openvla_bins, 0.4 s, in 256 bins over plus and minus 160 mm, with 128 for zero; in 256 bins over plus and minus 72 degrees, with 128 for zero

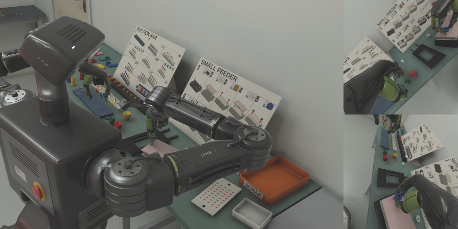R -67 73 1163, -5 86 51, -7 -51 86, 15, tips 15 31 124, 24 61 125, 6 61 125, -9 40 59, -21 39 53. L -278 -74 1292, -5 86 51, -92 17 -37, 41, tips 15 -19 124, 24 -74 125, 7 -75 125, -10 -40 66, -21 -39 60. Base. Camera 1563, 5 -86 -50

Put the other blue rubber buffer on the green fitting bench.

178 114 117 129 101 112 0 128 128 128 128 128 128 128 128 128 128 128 127 128 129 127 128 128 128 128 128 128 109 128 128 128 128 128 128 128 128 128 128 128 128 128 128 128 128 128 128
